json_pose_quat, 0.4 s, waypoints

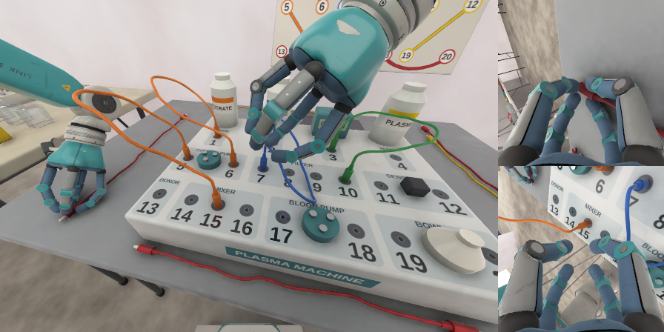R 331 -21 948, -11 61 -78, -61 -66 -43, 31, tips 0 -22 123, 22 0 123, 0 22 123, -22 0 123. L 355 356 779, -72 15 -67, 62 59 -53, 13, tips 0 16 123, 12 0 124, 0 -10 123, -17 0 122. Base. Head 0 41. Camera 161 0 1054, 75 0 -66, 0 -100 0
{"right": {"position": [0.331, -0.021, 0.948], "rotation": [0.291, -0.899, 0.290, 0.155], "gripper": 0.031, "thumb": [0.000, -0.022, 0.123], "index": [0.022, 0.000, 0.123], "middle": [0.000, 0.022, 0.123], "ring": [-0.022, 0.000, 0.123]}, "left": {"position": [0.355, 0.356, 0.779], "rotation": [0.387, -0.439, -0.802, 0.116], "gripper": 0.013, "thumb": [0.000, 0.016, 0.123], "index": [0.012, 0.000, 0.124], "middle": [0.000, -0.010, 0.123], "ring": [-0.017, 0.000, 0.122]}, "base": [0.000, 0.000, 0.000], "head": [0.001, 0.716]}

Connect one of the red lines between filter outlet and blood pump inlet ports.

{"right": {"gripper": 0.030, "thumb": [0.000, -0.022, 0.124], "ring": [-0.021, 0.000, 0.123]}, "left": {"position": [0.354, 0.356, 0.778], "rotation": [0.388, -0.439, -0.802, 0.116], "gripper": 0.008, "thumb": [0.000, 0.017, 0.123], "index": [0.004, 0.000, 0.124], "middle": [0.000, -0.003, 0.124], "ring": [-0.019, 0.000, 0.124]}}
